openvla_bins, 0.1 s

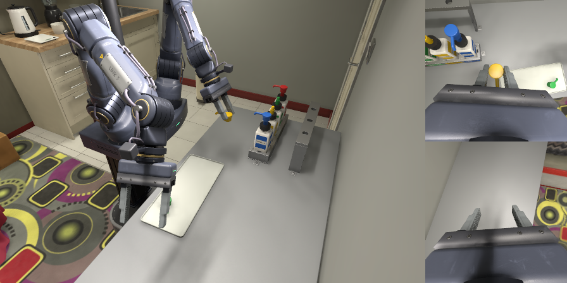R -144 161 534, -9 100 0, -99 -9 10, 72. L 55 -100 925, 45 86 24, -60 49 -63, 32. Base. Camera 722, 0 -79 -62

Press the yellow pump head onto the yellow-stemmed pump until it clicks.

128 128 128 128 128 128 166 144 119 134 128 127 128 0 128 128 128
